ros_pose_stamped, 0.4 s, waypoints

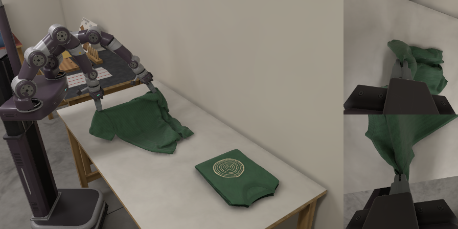R 346 29 201, 4 3 -100, 59 -81 0, 3. L 641 244 201, 44 7 -90, 55 -81 20, 5. Base. Camera 944 -1673 1137, -9 86 -50, 100 7 -6
right_pose: {position: {x: 0.3461, y: 0.0288, z: 0.2006}, orientation: {x: -0.951, y: -0.308, z: -0.023, w: 0.006}}
right_gripper: {position: 0.0029}
left_pose: {position: {x: 0.6407, y: 0.2445, z: 0.2008}, orientation: {x: 0.925, y: 0.303, z: 0.224, w: 0.036}}
left_gripper: {position: 0.0046}
base: {forward: 0.0000, left: 0.0000, turn_left: 0.000}

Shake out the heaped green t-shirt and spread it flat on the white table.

right_pose: {position: {x: 0.3197, y: 0.0650, z: 0.1621}, orientation: {x: -0.951, y: -0.308, z: -0.016, w: 0.005}}
right_gripper: {position: 0.0051}
left_pose: {position: {x: 0.6154, y: 0.2794, z: 0.1619}, orientation: {x: 0.929, y: 0.303, z: 0.212, w: 0.030}}
left_gripper: {position: 0.0061}
